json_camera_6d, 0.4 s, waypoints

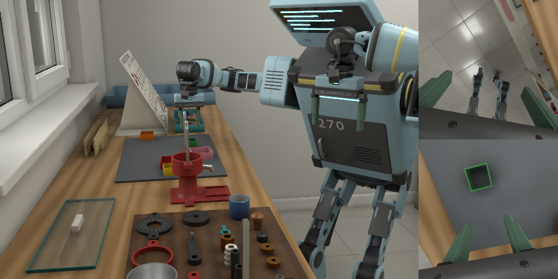R -75 -56 1674, 1 96 28, -99 4 -10, 48. L 331 -43 1130, 2 96 28, -78 -16 61, 110. Base. Camera 1328, -2 -96 -28
{"right": {"position": [-0.075, -0.056, 1.674], "rotation": [0.111, 0.275, -0.955, -0.994, 0.044, -0.103], "gripper": 0.048}, "left": {"position": [0.331, -0.043, 1.130], "rotation": [-0.631, 0.225, -0.742, -0.775, -0.160, 0.611], "gripper": 0.110}, "base": [0.000, 0.000, 0.000]}

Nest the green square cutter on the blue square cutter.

{"right": {"position": [-0.069, -0.030, 1.610], "rotation": [0.119, 0.267, -0.956, -0.993, 0.049, -0.110], "gripper": 0.048}, "left": {"position": [0.331, -0.042, 1.130], "rotation": [-0.631, 0.226, -0.742, -0.775, -0.160, 0.611], "gripper": 0.110}, "base": [0.000, 0.000, 0.000]}
